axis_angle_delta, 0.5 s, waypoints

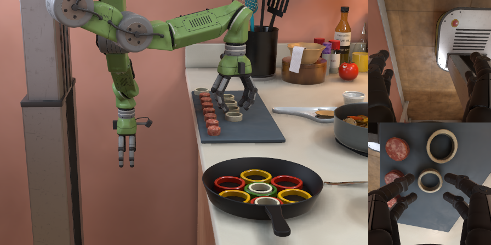R 418 -68 970, 0 0 -100, 95 31 0, 47, tips 19 -31 147, 18 32 146, -18 32 146, -18 -31 146. L 86 284 679, 0 0 -100, 0 -100 0, 126, tips 18 74 147, 18 -74 147, -18 -74 147, -18 74 147. Base. Camera 211 -1710 1455, 4 95 -31, 100 -4 0

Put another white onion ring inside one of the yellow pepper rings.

right position: 0.1 0.0 -2.4; gripper: 4.7; thumb: 0.0 0.0 0.0; index: 0.0 0.0 0.0; middle: 0.0 0.0 0.0; ring: 0.0 0.1 0.0
base: 0.0 0.0 0.0
